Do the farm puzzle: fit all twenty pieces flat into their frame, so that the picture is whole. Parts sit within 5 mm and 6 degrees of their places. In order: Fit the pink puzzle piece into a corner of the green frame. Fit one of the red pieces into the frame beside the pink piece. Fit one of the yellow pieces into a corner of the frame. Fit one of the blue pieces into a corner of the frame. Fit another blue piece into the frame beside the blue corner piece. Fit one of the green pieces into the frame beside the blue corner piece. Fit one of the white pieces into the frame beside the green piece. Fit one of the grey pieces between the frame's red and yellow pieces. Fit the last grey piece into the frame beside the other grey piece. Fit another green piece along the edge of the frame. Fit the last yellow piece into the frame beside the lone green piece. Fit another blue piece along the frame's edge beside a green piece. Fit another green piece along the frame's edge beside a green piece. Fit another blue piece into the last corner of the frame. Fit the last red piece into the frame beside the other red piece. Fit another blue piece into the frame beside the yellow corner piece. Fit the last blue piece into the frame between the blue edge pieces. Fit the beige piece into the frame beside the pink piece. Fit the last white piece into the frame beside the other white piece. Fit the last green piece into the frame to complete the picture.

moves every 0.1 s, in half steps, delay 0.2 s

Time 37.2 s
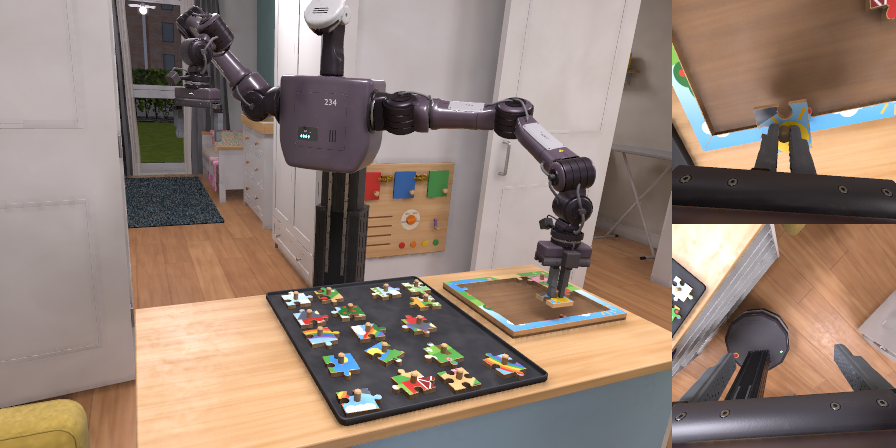C516 R409545582500600500407500537110e390469656 L636620518500600500600500506011e617521583

L600500554500496500500
L587506546
L569510537
L547512525
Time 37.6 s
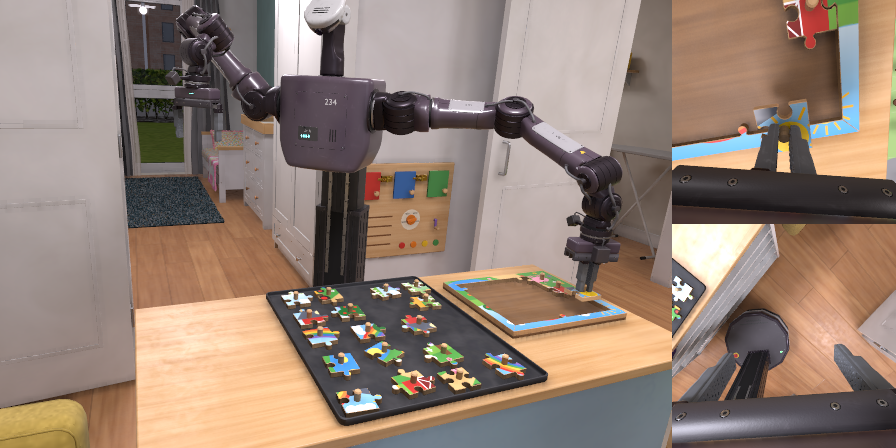C516 R409545582500600500407500537110e390468656 L656620528499600500600501508011e617521585

L527514516500498498500
L510508509
hold
hold
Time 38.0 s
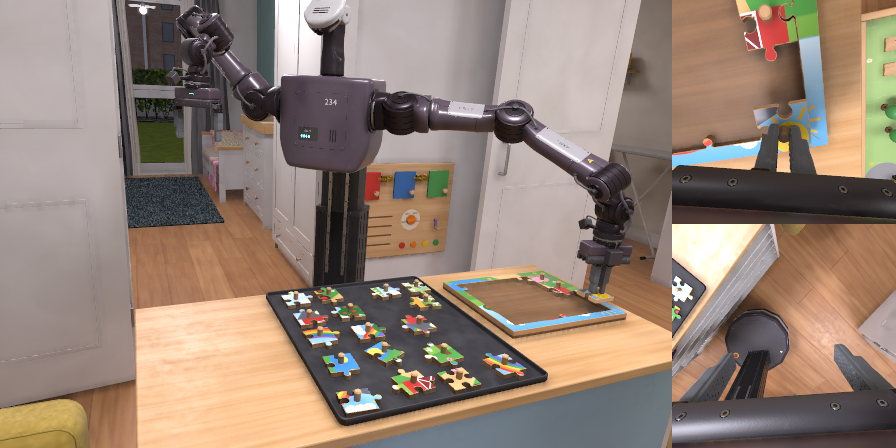C516 R409545582500600500407500537110e390469656 L668623534500600500600500509011e616523581

hold
hold
L498504502
L498508502
L498510502
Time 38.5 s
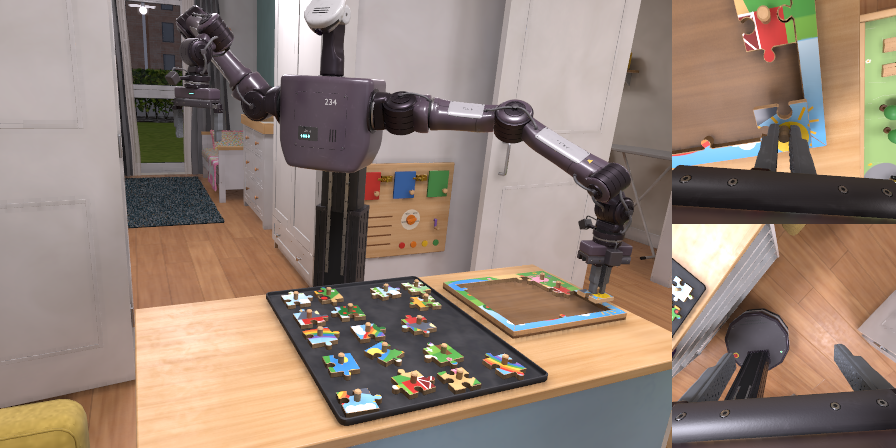C516 R409545582500600500407500537110e390469656 L668623534500600500600500509011e616523581

L498508502
L498508502
L498508502
L498510502
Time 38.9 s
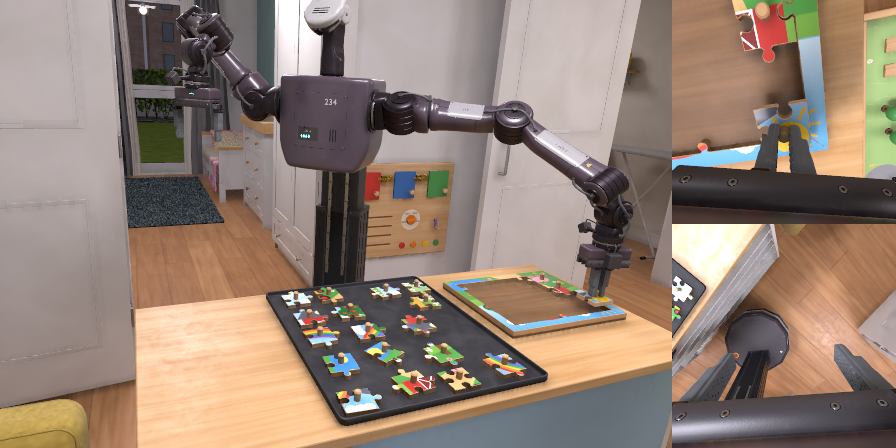C516 R409545582500600500407500537110e390468656 L668626534500600500600500509011e616524580

L498510502
L499508504
L498508502
L498508502
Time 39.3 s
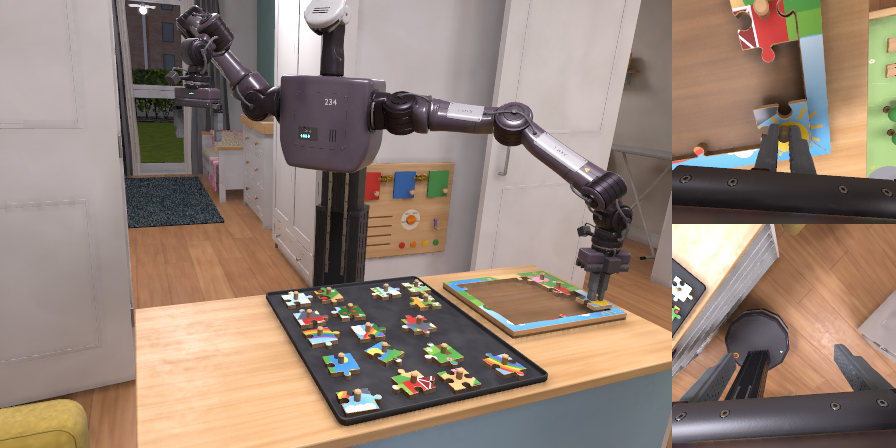C516 R409545582500600500407500537110e390469656 L668628534500600500600500509011e615525579

L498508502
L498510502
L498510502500502500500
hold
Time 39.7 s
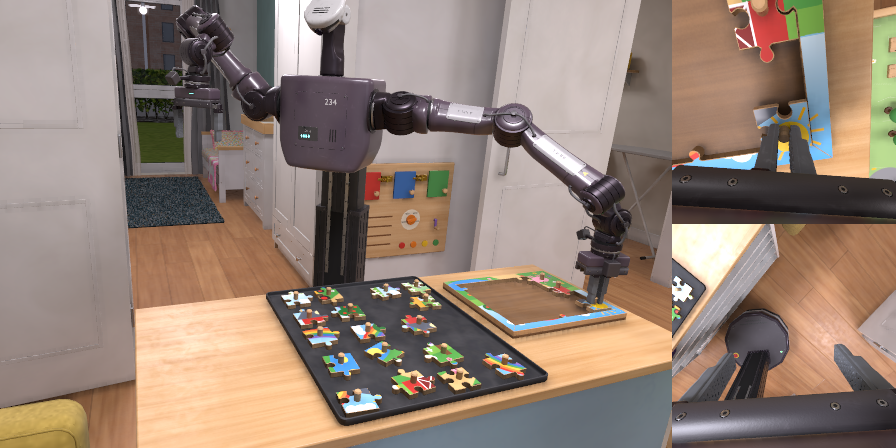C516 R409545582500600500407500537110e390468656 L668631534500600500600500509011e615526579

hold
L500498502500500500525
L500496502
hold
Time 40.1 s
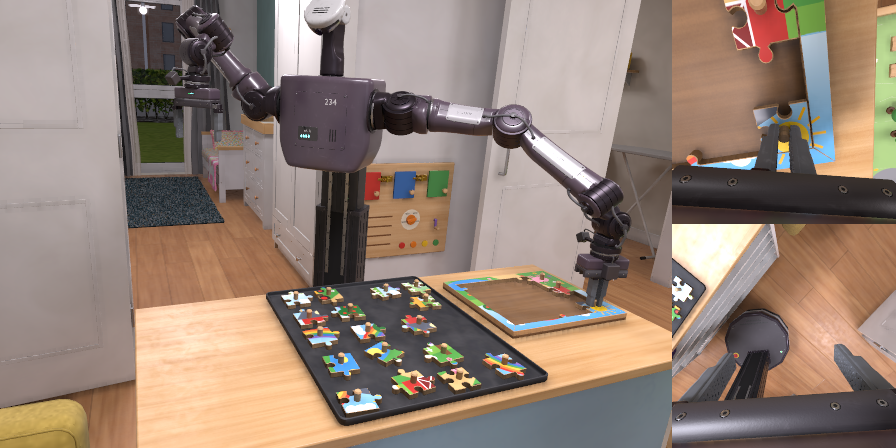C516 R409545582500600500407500537110e390468656 L668632534500600500600500508011e615526578

hold
hold
hold
hold
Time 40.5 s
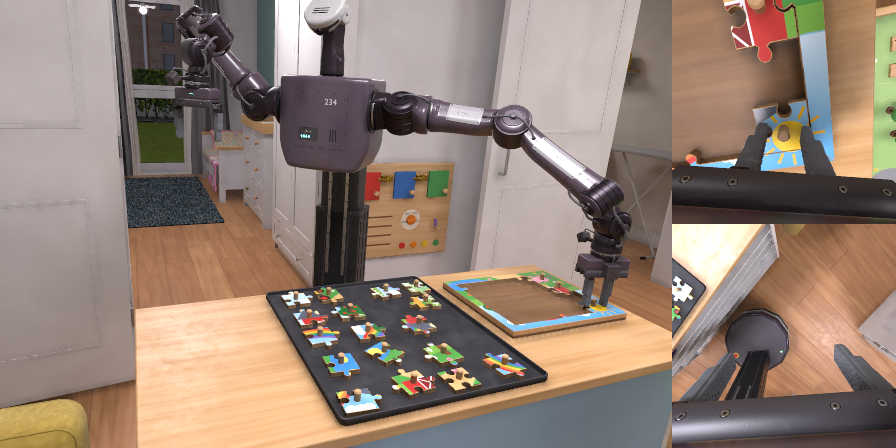C516 R409545582500600500407500537110e390468656 L668632534500600500600500508036e615526578

hold
L496476503
L492456501
L467452495
L435458486
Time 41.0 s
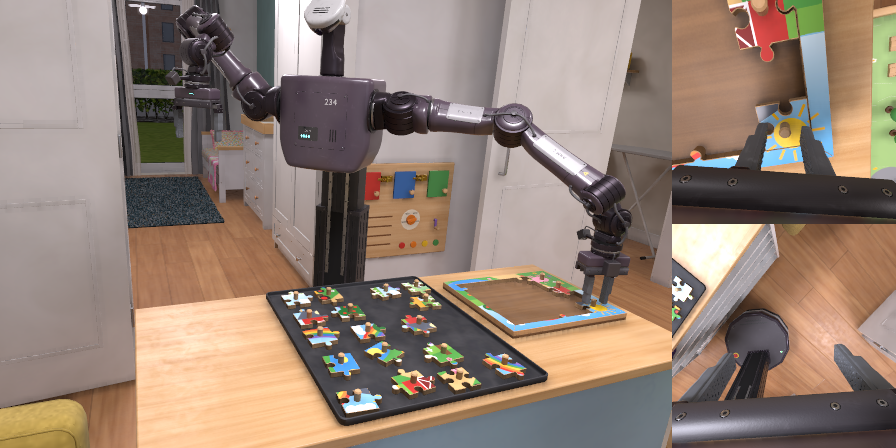C516 R409545582500600500407500537110e390469656 L668629534500600500600500509036e615525579

L407470479
L390484474e509492531
L384494471
L383498469
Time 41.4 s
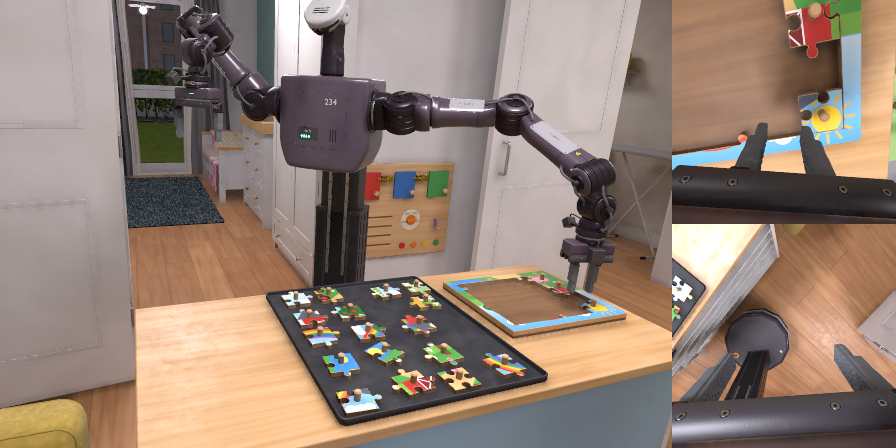C516 R409545582500600500407500537110e390468656 L652621530500600500600500508036e618519587

L384498471
L382498471
L382498471
L384498471
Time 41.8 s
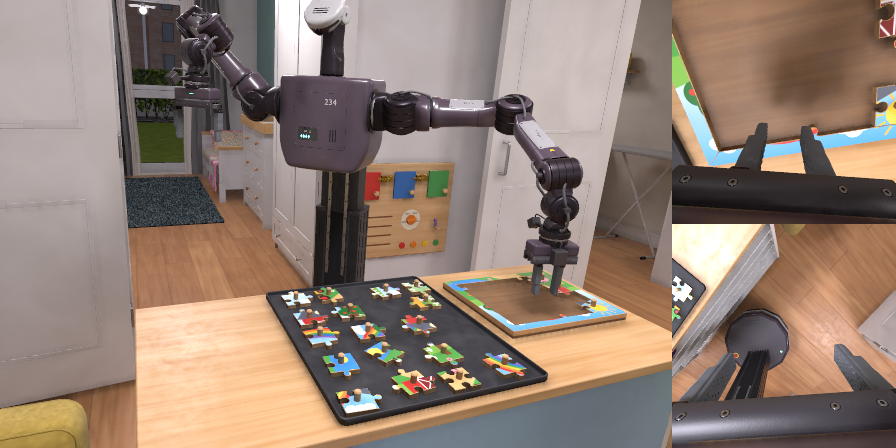C516 R409545582500600500407500537110e390468656 L626621523500600500600500509036e619519589

L384498471
L382498471
L382498471
L384498471
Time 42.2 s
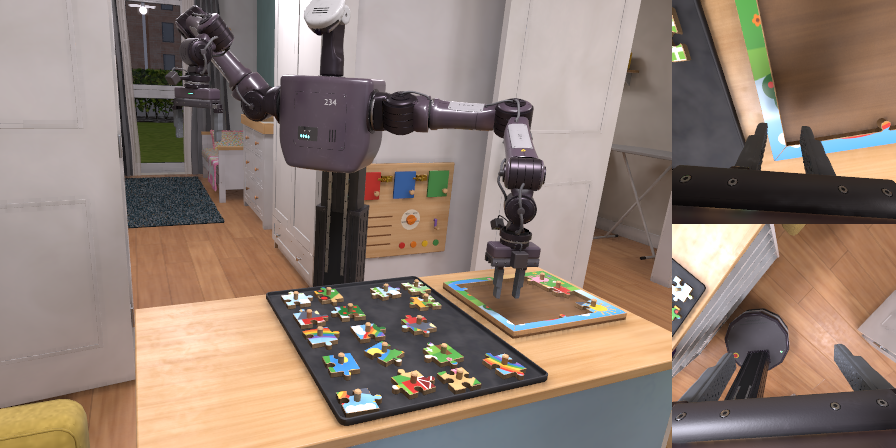C516 R409545582500600500407500537110e390468656 L601621516500600500600500509036e617522583

L384496471
L384496471
L384498471e452518431
L384498471e444516430
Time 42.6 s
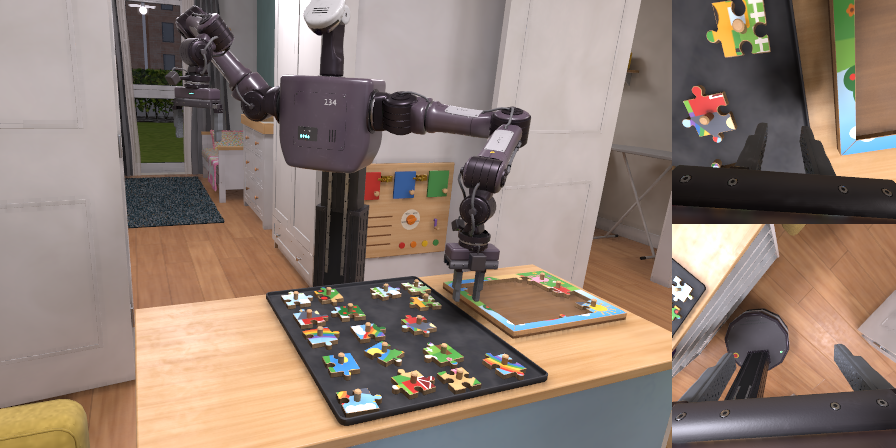C516 R409545582500600500407500537110e390468656 L578621509500600500600500509036e611527570

L383496469e433518428
L384500473e428516433
L382500471e418504433
L386502472e413494437
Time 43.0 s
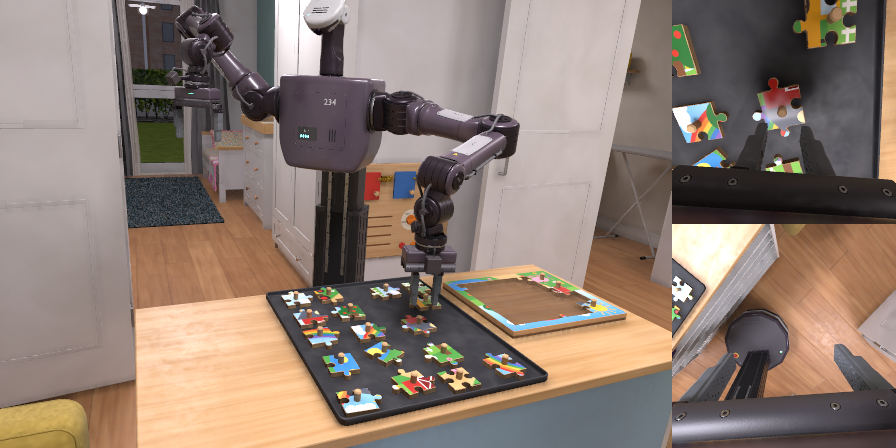C516 R408545582500600500407500537110e390468656 L549621501500600500600500509036e599531555

L403510476498500500500e419498451
L424520482e431506465
L454524489
L477522496
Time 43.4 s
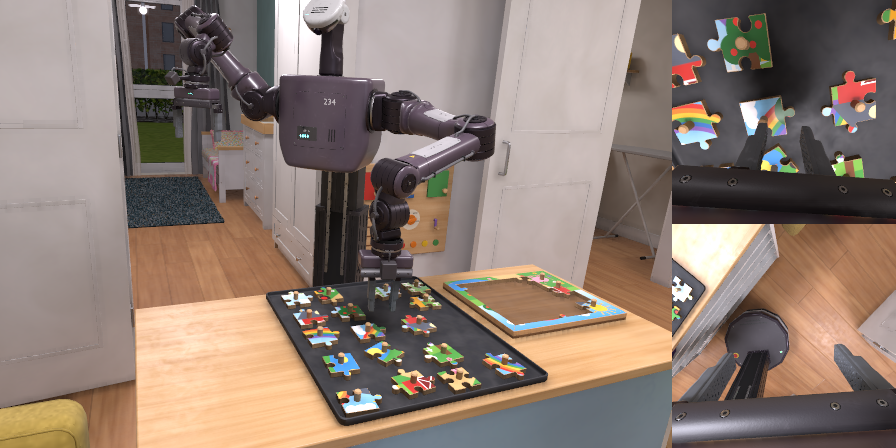C516 R408545582500600500407500537110e390468656 L526623495500600500600500509036e581531542

L492514499
hold
hold
hold
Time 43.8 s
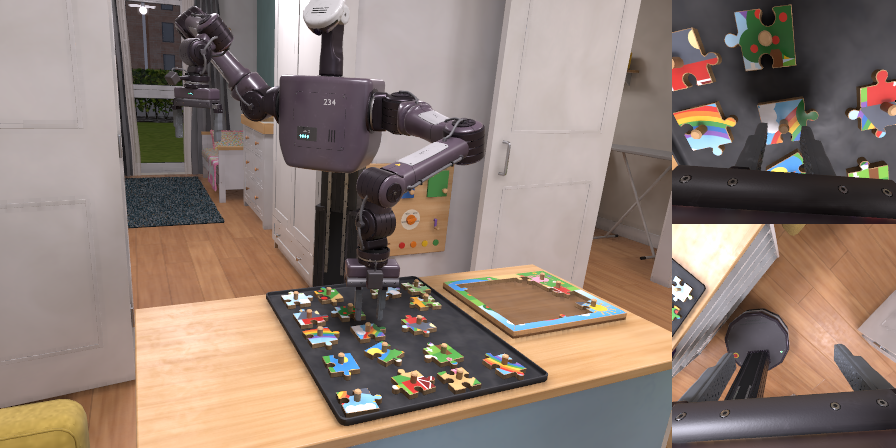C516 R408545582500600500407500537110e390469656 L521627493500600500600500509036e574533539

hold
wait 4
L502516500
L502530498500500500464
L500530500
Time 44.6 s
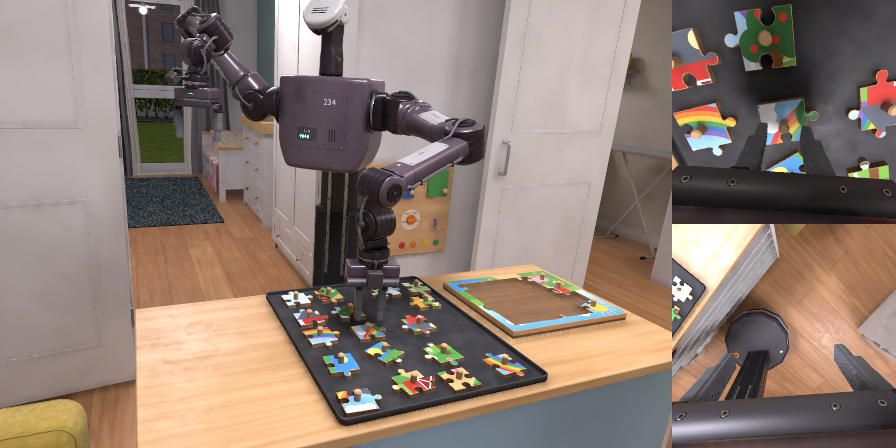C516 R408545582500600500407500537110e390469656 L521627493500600500600500509036e574533539

L500520502
L502510502
hold
hold
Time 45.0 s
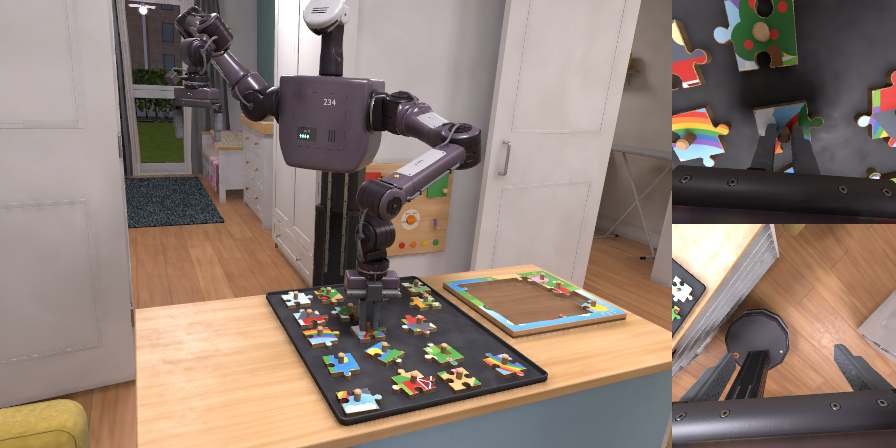C516 R408545582500600500407500537110e390469656 L521633493500600500600500509016e572536538

hold
L500478502
L503456504500498500500
L519444507500488500500
L542442511500476500500e534468509
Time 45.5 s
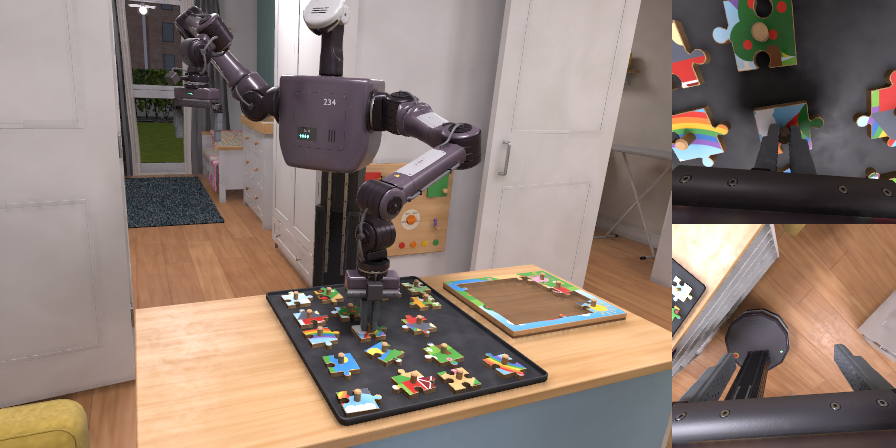C516 R408545582500600500407500537110e390469656 L521632493500600500600500509011e573535539

L574456518500462500500e554466521
L600474526502450500500
L612490528502446500500
L614496528500444500500
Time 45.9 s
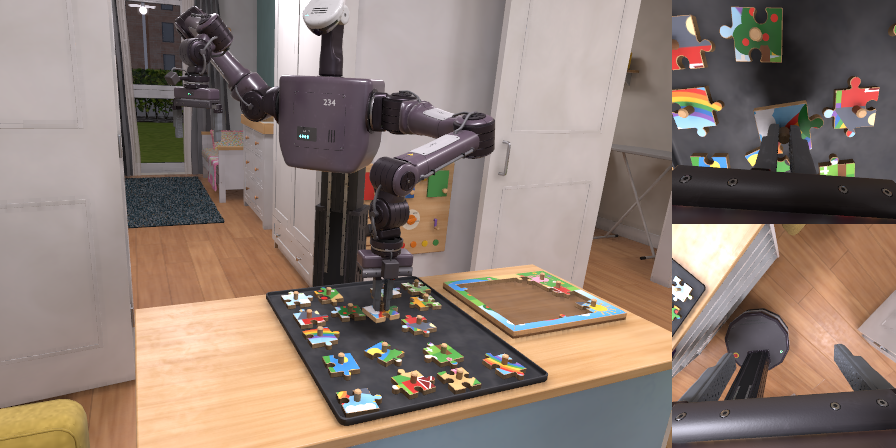C516 R408545582500600500407500537110e390469656 L530621495500600499596500526011e582529542

L614498528500444500500
L612498528500446500500
L612498528500446500500
L612498528500444498500
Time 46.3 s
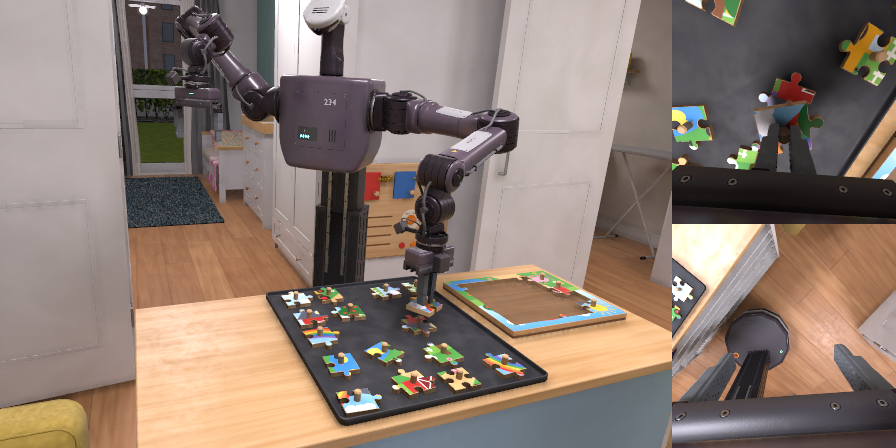C516 R409545582500600500407500537110e390469656 L555620501500600500577500564011e600528555

L612498528500444498500
L612500528500446500500
L610500526500446500500
L608500527500446500500
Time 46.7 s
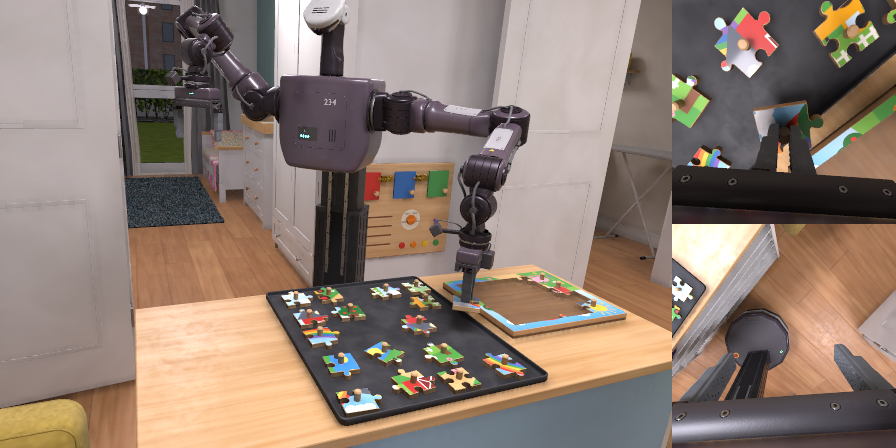C516 R409545582500600500407500537110e390468656 L580620507500600500543500590011e610526569

L593504525500452500500
L576510520500462498500
L551514514500474498500
L530514507500482500500
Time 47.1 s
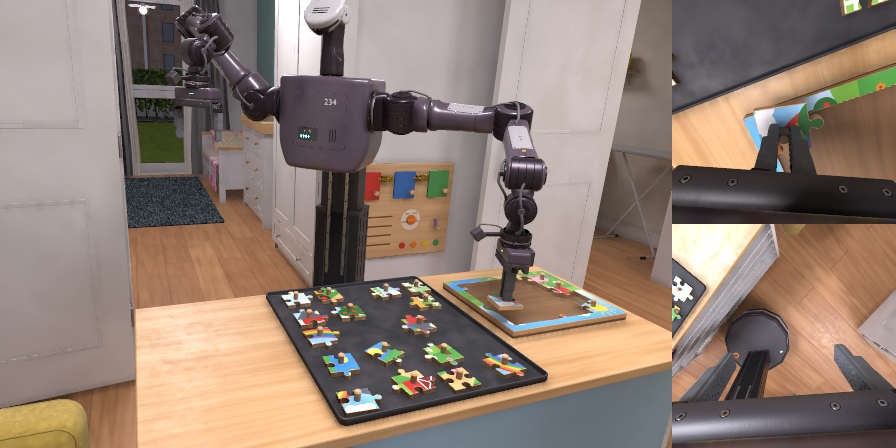C516 R409545582500600500407500537110e390468656 L604620512499600500504500600011e616523580

L513508506500490500500
hold
hold
hold
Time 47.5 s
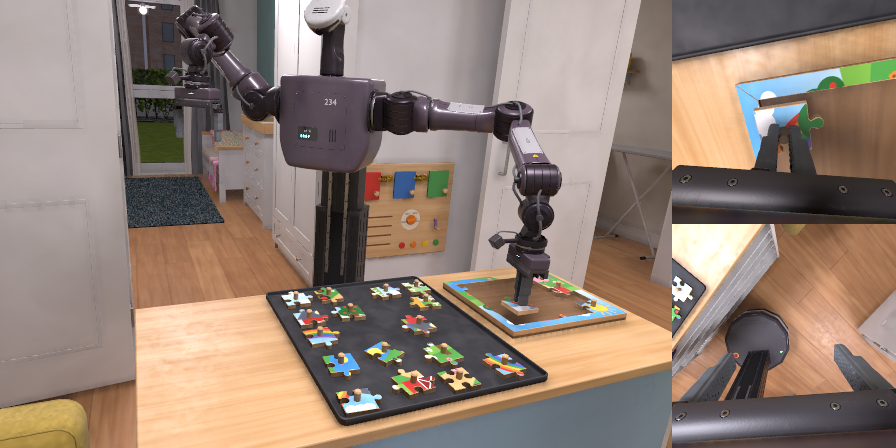C516 R409545582500600500407500537110e390468656 L612624514500600500489500599011e616523581

hold
hold
L496496501
hold
hold
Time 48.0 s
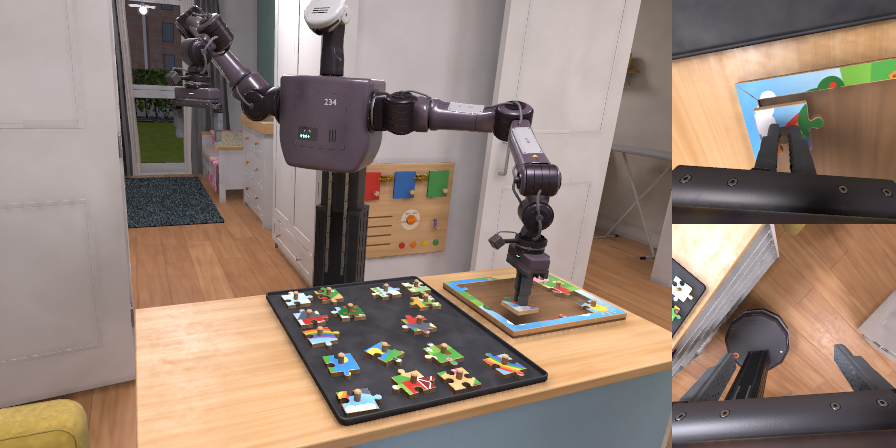C516 R409545582500600500407500537110e390468656 L612624514500600500489500599011e616523581

hold
L499502504
L499506504
L499508504
L499508504
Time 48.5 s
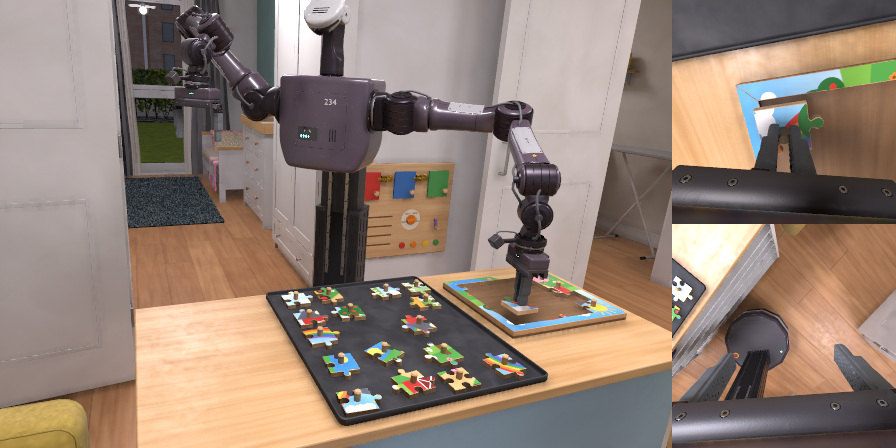C516 R409545582500600500407500537110e390468656 L612624514500600500489500599011e616523581

L498508502
L498508502
L498510502
L499510504
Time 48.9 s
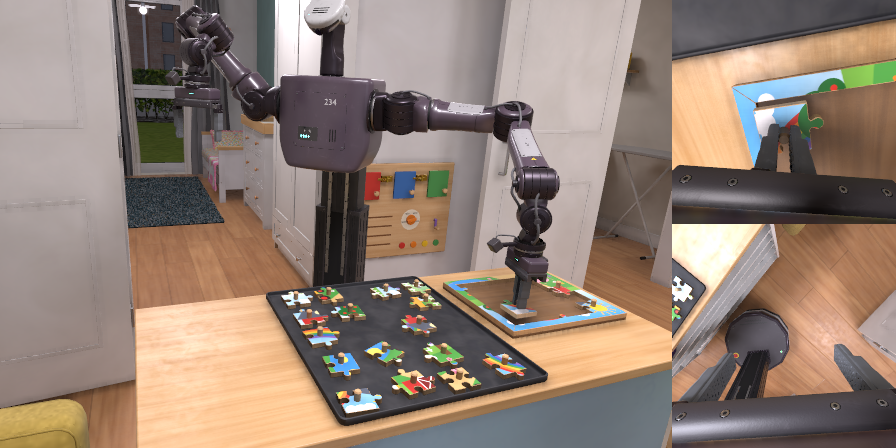C516 R409545582500600500407500537110e390468656 L611626514500600500489500599011e616523580

L499508504
L498508502
L500508502
L500508502
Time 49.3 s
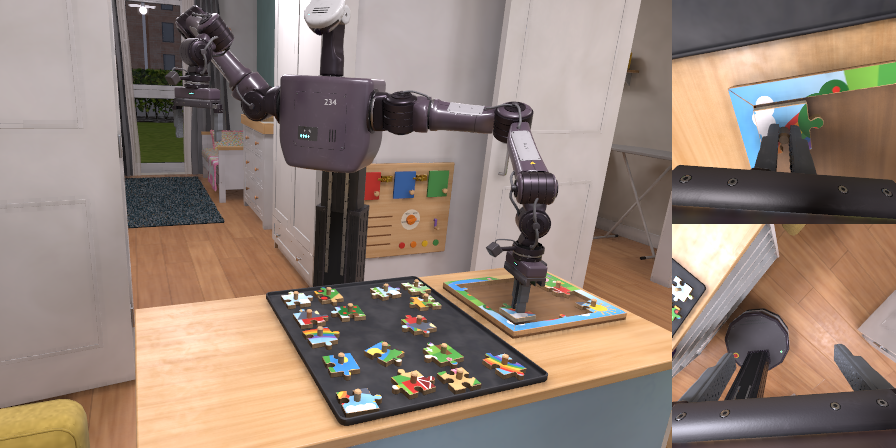C516 R409545582500600500407500537110e390468656 L611629514500600500489500599011e616524580

L498508502
L498510502
L498510502
hold
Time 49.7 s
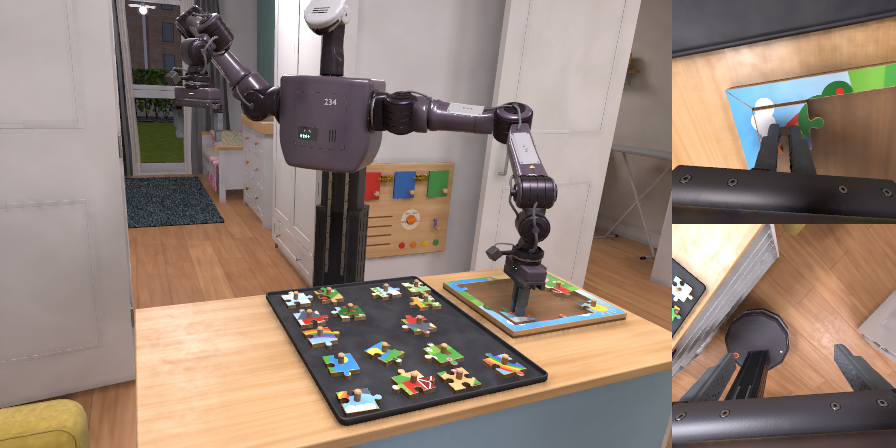C516 R409545582500600500407500537110e390468656 L611631514500600500489500599011e615524579

hold
hold
L498500502500500500525
L498498502
hold
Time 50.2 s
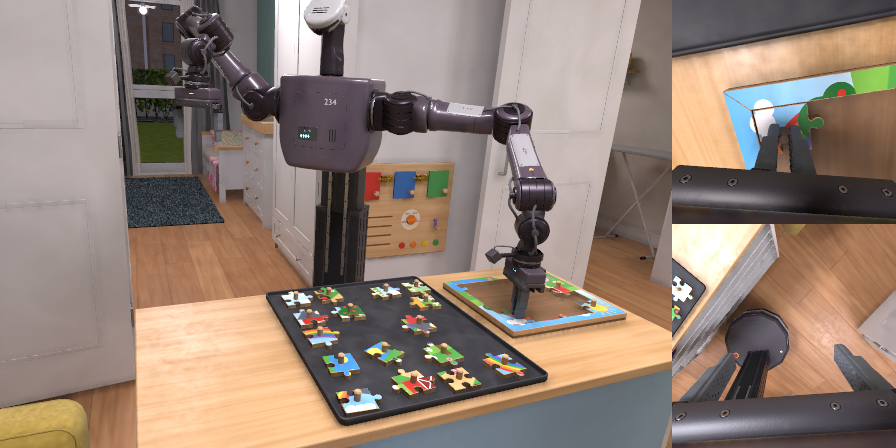C516 R409545582500600500407500537110e390468656 L611632514500600500489500599011e615524578

hold
hold
hold
hold
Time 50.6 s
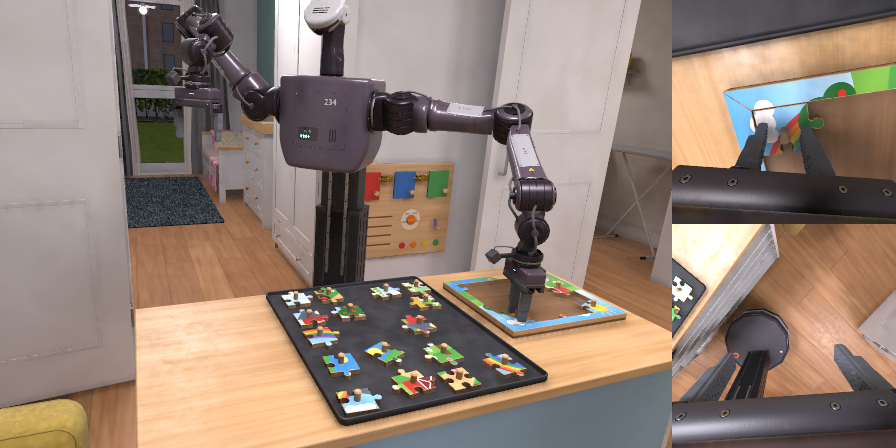C516 R409545582500600500407500537110e390468656 L611632514500600500489500599036e615524578

hold
L498474502
L492454499500502500500
L464450494500510500500
L431458487500520500500
L399472480500528500500
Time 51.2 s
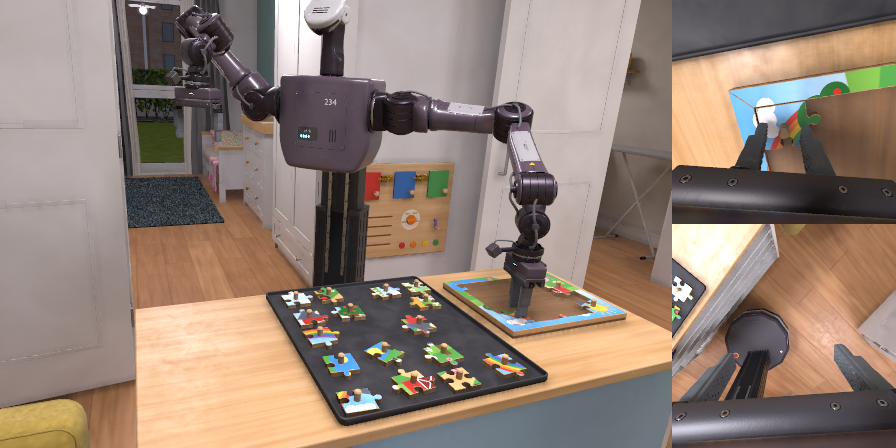C516 R409545582500600500407500537110e390468656 L611627514500600500490500599036e616524580

L382486475500532500500
L376494472500534500500
L374498472500534500500e462512431
L374498474500532500500
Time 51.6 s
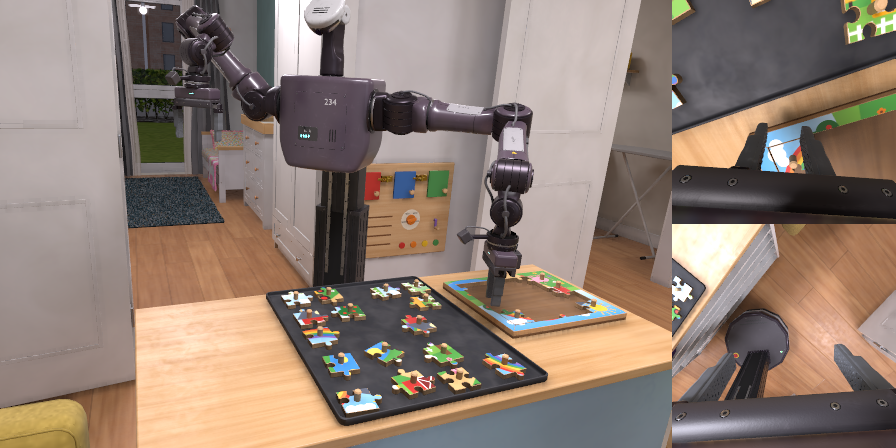C516 R408545582500600500407500537110e390468656 L591621509500600500509500600036e613525574

L376496474500532500500
L376500476500534500500
L374498474500534500500
L374498474500532500500
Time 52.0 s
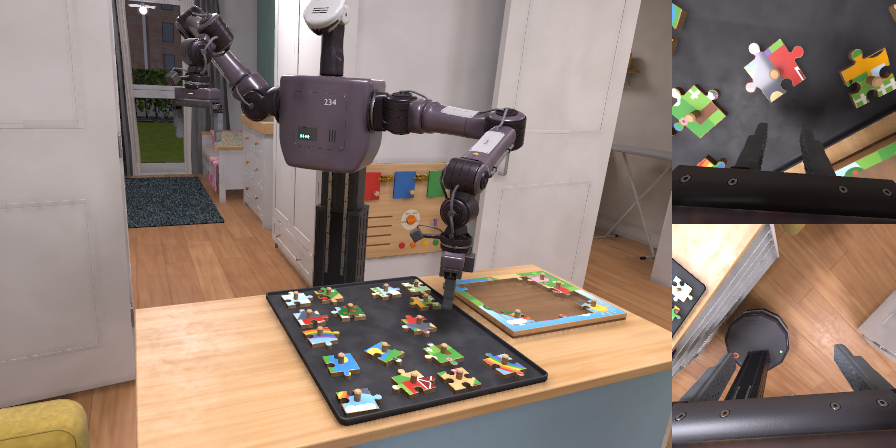C516 R409545582500600500407500537110e390468656 L563621503500600500534500594036e603528559

L374498474500534500500
L374498474498534500500e398494436
L374498474498532500500e392476445
L376498472498532500500e383478455
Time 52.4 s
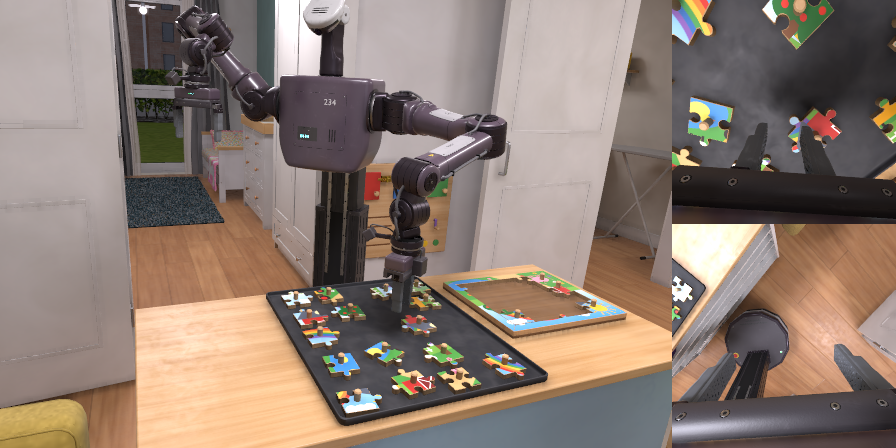C516 R408545582500600500407500537110e390468656 L535621497500600501558499582036e586531544

L380502473500532500500e374494464
L397512479500528500500
L418520485498524502500
L450524492498516500500
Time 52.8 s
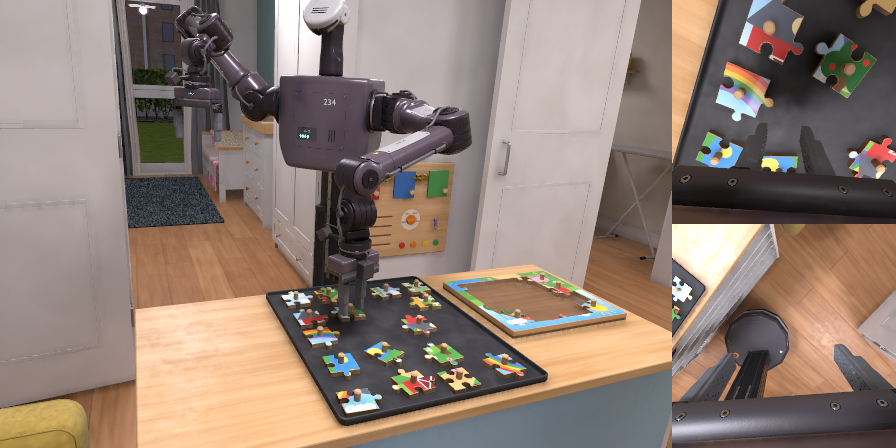C516 R408545582500600500407500537110e390469656 L508622490501600501576499565036e561527534

L477524496500510500500
L492514499
hold
hold
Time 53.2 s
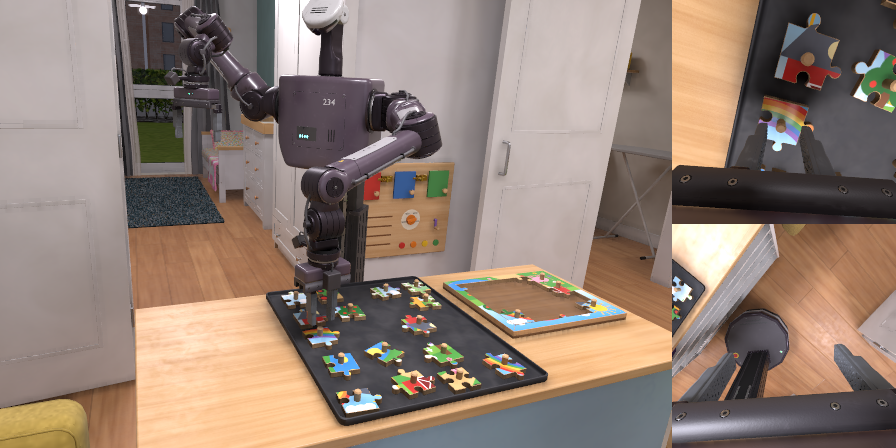C516 R408545582500600500407500537110e390469656 L495627487501600501584499554036e546530533

hold
hold
hold
L504500501
hold
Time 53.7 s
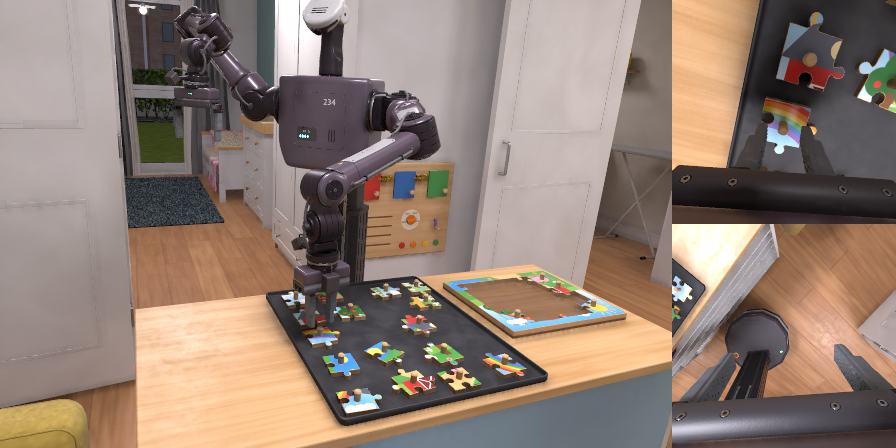C516 R408545582500600500407500537110e390469656 L494628487500600500584500554036e546531533

hold
L503498504
hold
L502500502
L502512500
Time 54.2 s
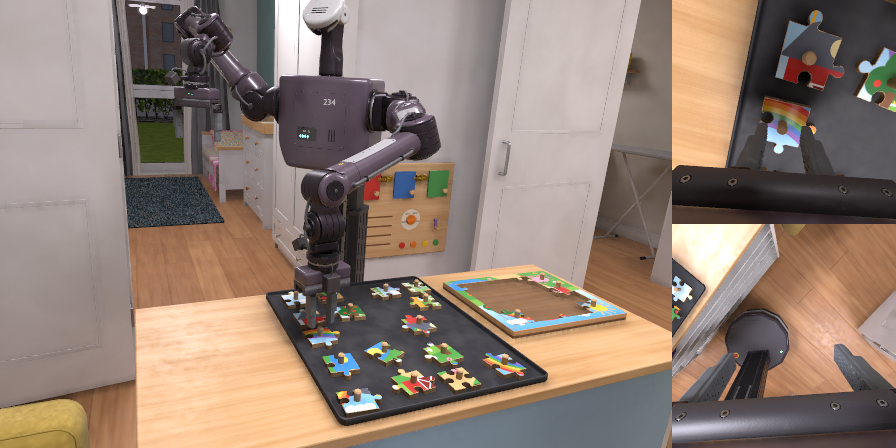C516 R408545582500600500407500537110e390469656 L495628487500600500584500554036e546531533

L502524498498502500464
L500526498
L502520500
L503510504
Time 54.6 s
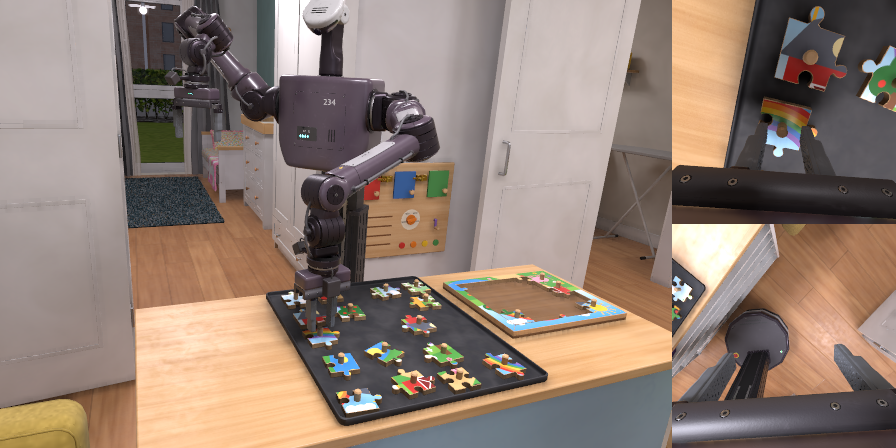C516 R408545582500600500407500537110e390469656 L495631487500600500585500553036e545532533

hold
hold
hold
hold
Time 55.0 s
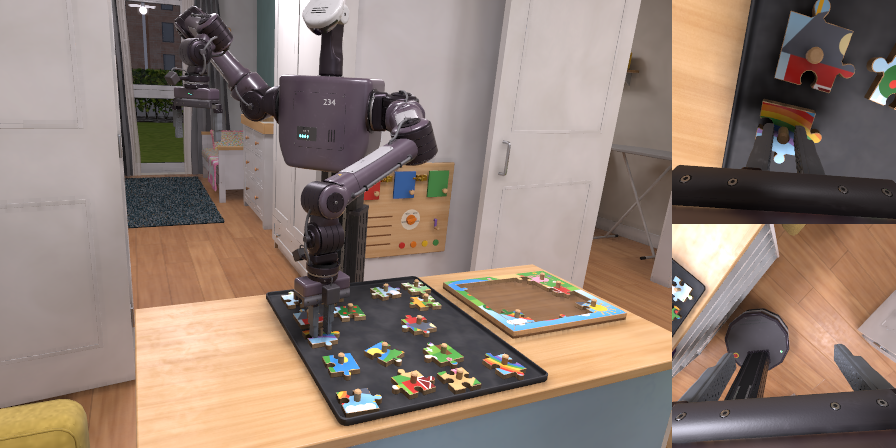C516 R408545582500600500407500537110e390469656 L495634486500600500585500553015e544534533

hold
hold
L502478502
L505456503500496500500
L522442509500484500500
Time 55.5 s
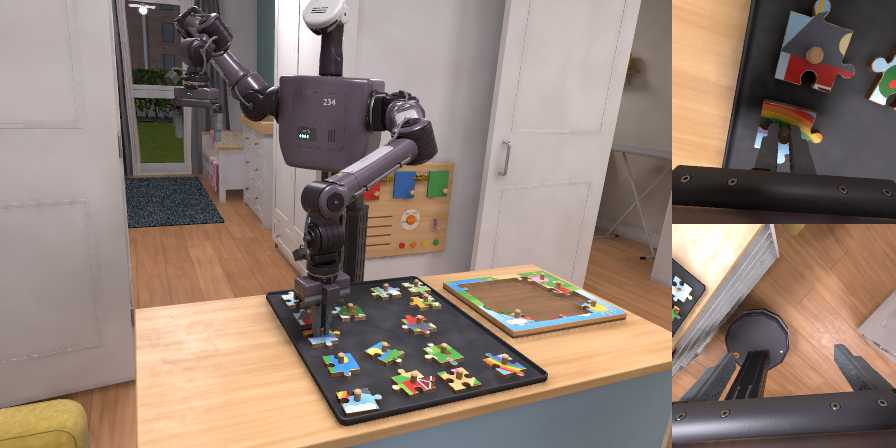C516 R408545582500600500407500537110e390469656 L495633487500600500585500553011e544534533

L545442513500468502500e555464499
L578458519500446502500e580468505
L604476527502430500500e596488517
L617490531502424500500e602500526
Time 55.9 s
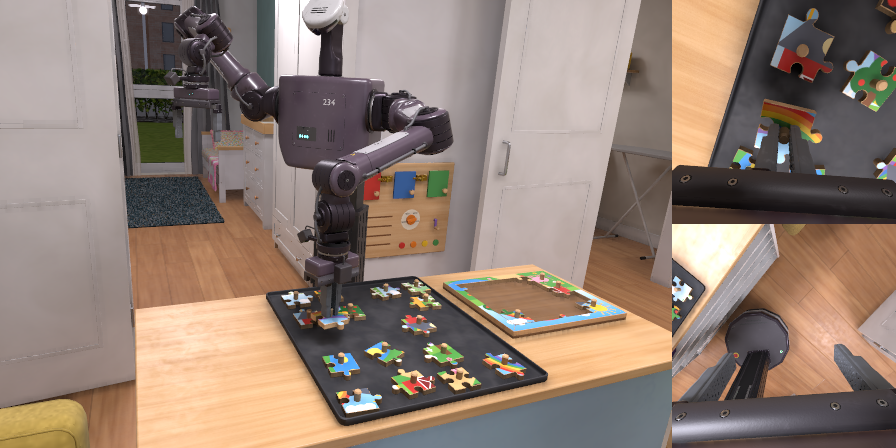C516 R408545582500600500407500537110e390469656 L501621488500600499574501568011e553527533

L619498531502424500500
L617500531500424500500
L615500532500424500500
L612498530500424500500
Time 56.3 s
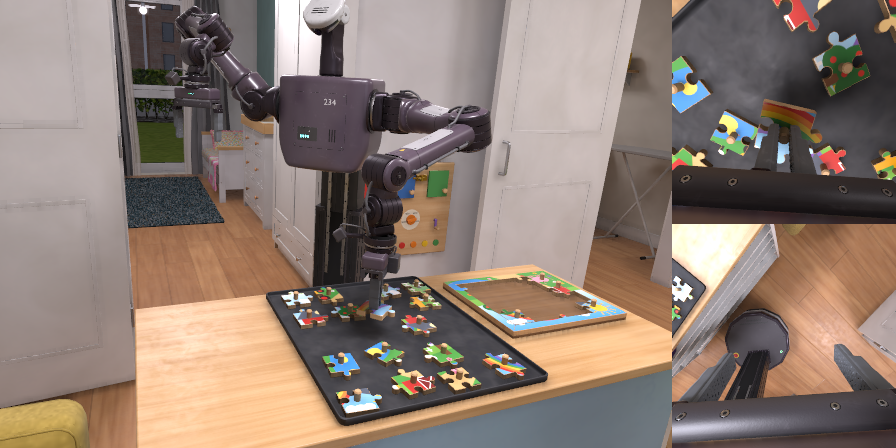C516 R408545582500600500407500537110e390469656 L527620494500600500525500597011e577526539

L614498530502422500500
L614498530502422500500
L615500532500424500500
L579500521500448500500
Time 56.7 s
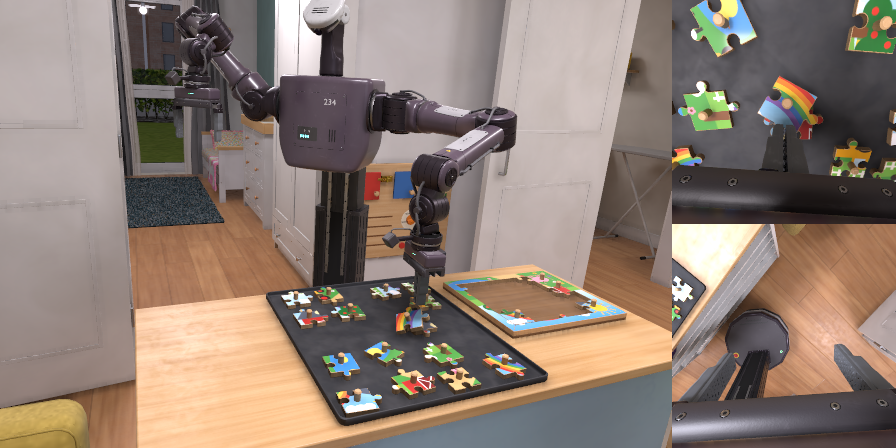C516 R408545582500600500407500537110e390469656 L552620501500600500466500594000e596527552

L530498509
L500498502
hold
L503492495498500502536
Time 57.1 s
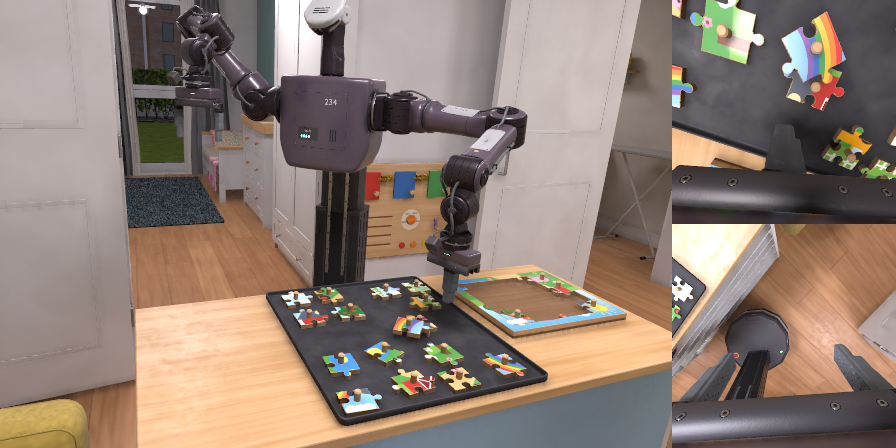C516 R409545582500600500407500537110e390468656 L566620504500600500439500579000e605526562

L516480485495498505500
L524468472493498507500
L528458459492498511500
L525458457490498512500
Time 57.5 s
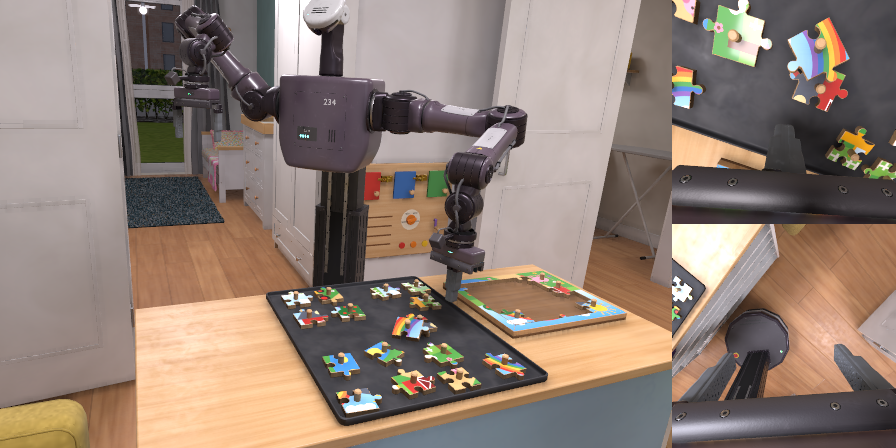C516 R408545582500600500407500537110e390468656 L568617501497600498438500579002e606526563

L519466468491498510500
L511478482
L505490493
L498496500498500500500
